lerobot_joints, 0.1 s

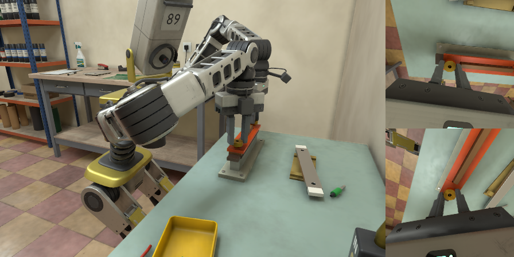R joints 114 44 -84 110 -65 105 -55, 368 -161 947, 0 0 -100, 82 58 0, 27. L joints 146 10 -126 95 -34 74 45, 386 29 947, 0 0 -100, -21 -98 0, 27. Torso joints 226. Base. Camera 466 -777 1197, -32 89 -34, 94 33 -1
{"right_j1.pos": 114.4, "right_j2.pos": 44.0, "right_j3.pos": -84.3, "right_j4.pos": 110.0, "right_j5.pos": -65.2, "right_j6.pos": 104.6, "right_j7.pos": -55.2, "right_grip.pos": 25, "left_j1.pos": 146.2, "left_j2.pos": 10.3, "left_j3.pos": -125.8, "left_j4.pos": 94.8, "left_j5.pos": -34.0, "left_j6.pos": 74.1, "left_j7.pos": 44.9, "left_grip.pos": 25, "t1.pos": 225.5, "forward.pos": 0.0, "left.pos": 0.0, "turn_left.pos": 0.0}

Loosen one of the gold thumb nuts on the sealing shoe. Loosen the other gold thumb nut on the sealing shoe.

{"right_j1.pos": 114.6, "right_j2.pos": 44.1, "right_j3.pos": -84.5, "right_j4.pos": 110.1, "right_j5.pos": -65.1, "right_j6.pos": 104.4, "right_j7.pos": -83.2, "right_grip.pos": 15, "left_j1.pos": 146.2, "left_j2.pos": 10.3, "left_j3.pos": -125.9, "left_j4.pos": 94.8, "left_j5.pos": -34.0, "left_j6.pos": 74.1, "left_j7.pos": 73.1, "left_grip.pos": 0, "t1.pos": 225.6, "forward.pos": 0.0, "left.pos": 0.0, "turn_left.pos": 0.0}
